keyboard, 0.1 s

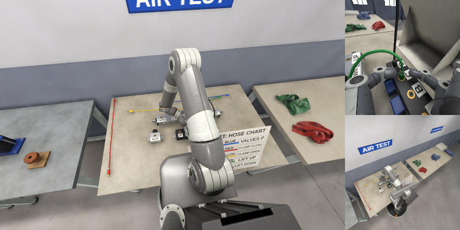R 193 763 395, 86 38 -34, -37 0 -93, 28, tips 0 -27 158, 30 124 158, 0 25 160, -30 123 159. Base. Camera 849, 0 84 54, 100 0 0

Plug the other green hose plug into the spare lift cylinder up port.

> a4 r3 w2 x1
